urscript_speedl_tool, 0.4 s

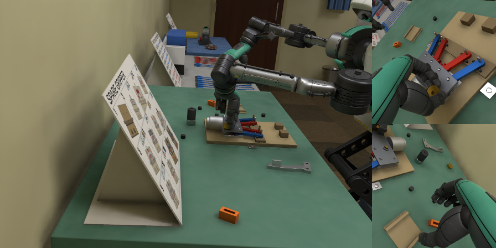R 200 317 1389, 0 100 1, -86 1 -50, 67, tips 15 6 125, 21 88 126, 4 88 126, -12 88 122, -28 90 109. L 159 394 1088, 1 100 1, -31 1 -95, 13, tips 23 -35 122, 23 -59 123, 6 -66 124, -10 -43 56, -22 -42 51. Base. Camera 446, 2 35 94, 100 -5 0

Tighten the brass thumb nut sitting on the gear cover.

speedl(in_tool([0.000, 0.000, 0.000, 0.00, 0.00, 0.00]), a=5) # right
rq_move(79) # right
set_thumb([0.000, 0.000, 0.000]) # right
set_index([0.000, 0.000, 0.000]) # right
set_middle([0.000, 0.000, 0.000]) # right
set_ring([0.000, 0.000, 0.000]) # right
set_little([0.000, 0.000, 0.000]) # right
speedl(in_tool([0.001, -0.001, 0.000, 0.00, 0.00, 0.04]), a=5) # left
rq_move(255) # left
set_thumb([0.001, 0.010, 0.004]) # left
set_index([0.000, -0.003, 0.001]) # left
set_middle([0.001, -0.003, 0.002]) # left
set_ring([0.000, 0.000, 0.000]) # left
set_little([0.000, 0.000, 0.000]) # left
set_base([0.000, 0.000, 0.002])
